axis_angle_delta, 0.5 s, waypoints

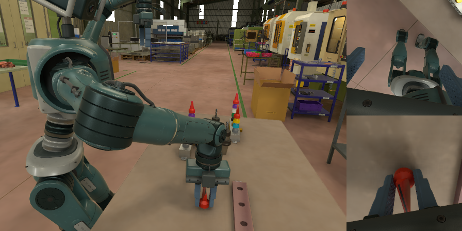R 360 -397 21, -1 0 -100, 94 -35 -1, 28. L 314 159 415, 0 0 -100, 0 -100 0, 110. Base. Camera 108 -860 457, 30 89 -34, 95 -31 2

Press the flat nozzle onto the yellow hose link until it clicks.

right position: 1.4 6.7 5.7; rotation: 0.00 -0.08 -1.00 2.4; gripper: 0.0
left position: 0.0 0.0 0.0
